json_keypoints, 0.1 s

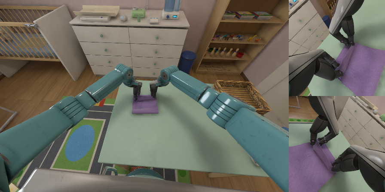R 580 -14 813, -28 1 -96, 84 48 -25, 0, tips 14 43 125, 21 50 125, 2 51 127. L 555 92 812, -38 -2 -92, -89 28 36, 0, tips 16 -38 125, 22 -51 126, 3 -48 125. Base. Camera 136 7 1374, 61 5 -79, 9 -100 0
{"right": {"points": [613.6, -15.3, 928.3, 571.1, -19.2, 815.7, 588.0, -9.6, 810.8], "thumb": [14.2, 42.9, 125.5], "index": [20.9, 49.9, 125.5], "middle": [1.9, 50.6, 126.9]}, "left": {"points": [600.9, 94.6, 923.0, 546.0, 95.2, 815.9, 563.8, 89.6, 808.6], "thumb": [16.3, -38.0, 124.9], "index": [22.4, -50.8, 125.8], "middle": [3.0, -47.8, 124.6]}, "base": [0.0, 0.0, 0.000]}

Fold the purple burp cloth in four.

{"right": {"points": [616.1, -14.3, 922.2, 573.0, -19.1, 809.8, 589.9, -9.6, 804.8], "thumb": [17.9, 73.6, 112.2], "index": [19.0, 30.6, 116.1], "middle": [4.7, 38.4, 120.1]}, "left": {"points": [603.8, 94.1, 918.7, 547.9, 95.4, 812.0, 565.6, 90.0, 804.5], "thumb": [18.3, -67.1, 111.6], "index": [18.5, -31.0, 116.1], "middle": [4.8, -40.3, 120.4]}, "base": [0.0, -0.1, 0.000]}
